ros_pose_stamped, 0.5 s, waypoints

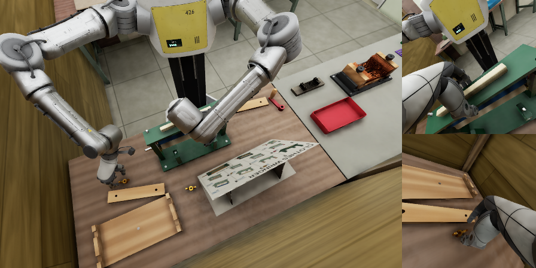R 654 -374 884, 1 0 -100, 83 -55 0, 21, tips 14 25 134, 17 77 136, 6 47 80, -11 43 72. L 512 -42 1057, 0 2 -100, 97 25 1, 55, tips 12 -13 134, 25 -85 135, 7 -85 135, -11 -85 131. Base. Camera 896 -8 1687, -44 2 -90, 15 99 -5
right_pose: {position: {x: 0.6544, y: -0.3740, z: 0.8837}, orientation: {x: -0.881, y: -0.473, z: -0.004, w: 0.000}}
right_gripper: {position: 0.0210}
right_thumb: {thumb_x: 0.0143, thumb_y: 0.0246, thumb_z: 0.1344}
right_index: {index_x: 0.0167, index_y: 0.0769, index_z: 0.1360}
right_middle: {middle_x: 0.0065, middle_y: 0.0466, middle_z: 0.0800}
right_ring: {ring_x: -0.0108, ring_y: 0.0434, ring_z: 0.0715}
left_pose: {position: {x: 0.5117, y: -0.0419, z: 1.0569}, orientation: {x: -0.613, y: -0.790, z: -0.007, w: 0.004}}
left_gripper: {position: 0.0555}
left_thumb: {thumb_x: 0.0125, thumb_y: -0.0133, thumb_z: 0.1339}
left_index: {index_x: 0.0250, index_y: -0.0845, index_z: 0.1353}
left_middle: {middle_x: 0.0070, middle_y: -0.0853, middle_z: 0.1350}
left_ring: {ring_x: -0.0108, ring_y: -0.0853, ring_z: 0.1312}
base: {forward: 0.0000, left: 0.0000, turn_left: 0.000}

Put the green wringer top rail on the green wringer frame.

right_pose: {position: {x: 0.6544, y: -0.3738, z: 0.8835}, orientation: {x: -0.881, y: -0.473, z: -0.003, w: 0.000}}
right_gripper: {position: 0.0209}
right_thumb: {thumb_x: 0.0147, thumb_y: 0.0246, thumb_z: 0.1345}
right_index: {index_x: 0.0166, index_y: 0.0768, index_z: 0.1360}
right_middle: {middle_x: 0.0064, middle_y: 0.0468, middle_z: 0.0803}
right_ring: {ring_x: -0.0108, ring_y: 0.0434, ring_z: 0.0722}
left_pose: {position: {x: 0.5114, y: -0.0403, z: 1.0446}, orientation: {x: -0.612, y: -0.791, z: -0.007, w: 0.004}}
left_gripper: {position: 0.0428}
left_thumb: {thumb_x: 0.0124, thumb_y: -0.0135, thumb_z: 0.1337}
left_index: {index_x: 0.0248, index_y: -0.0849, index_z: 0.1350}
left_middle: {middle_x: 0.0070, middle_y: -0.0856, middle_z: 0.1345}
left_ring: {ring_x: -0.0108, ring_y: -0.0858, ring_z: 0.1309}
base: {forward: -0.0001, left: -0.0002, turn_left: 0.000}
